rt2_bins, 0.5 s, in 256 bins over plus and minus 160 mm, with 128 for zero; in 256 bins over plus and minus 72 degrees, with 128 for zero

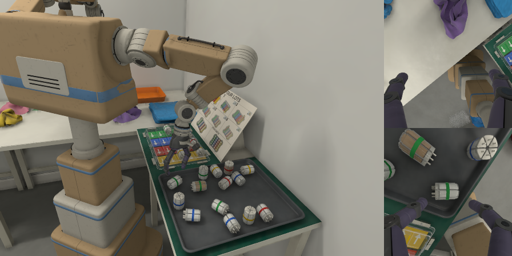R 35 -386 87, -16 6 -99, -91 38 17, 66, tips 0 -42 146, 0 41 147. L 413 229 373, 0 0 -100, 0 -100 0, 126, tips 0 75 146, 0 -74 147. Base. Camera -632 -662 634, 85 28 -45, 34 -94 5

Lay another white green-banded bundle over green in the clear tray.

0 127 129 121 128 128 128 120 128 128 128 128 128 128 128 128 128 128 128 128 0 128 128 128 128 128 128 128 128 128
